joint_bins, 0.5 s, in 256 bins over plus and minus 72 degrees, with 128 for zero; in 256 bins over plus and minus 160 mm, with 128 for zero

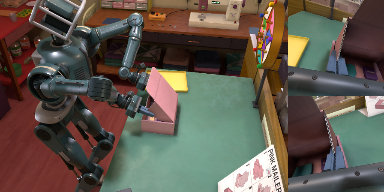R joints 110 20 -136 128 -164 87 137, 498 -112 971, 94 -4 -34, -6 -100 -5, 2. L joints 110 21 -136 127 -164 85 134, 501 110 973, 94 2 -35, 3 -100 2, 2. Torso joints 384. Base. Camera 658 -1123 1848, -15 78 -60, 98 19 -1

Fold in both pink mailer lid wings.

128 128 128 128 128 128 128 0 128 128 129 128 129 129 128 39 128 128 128 128
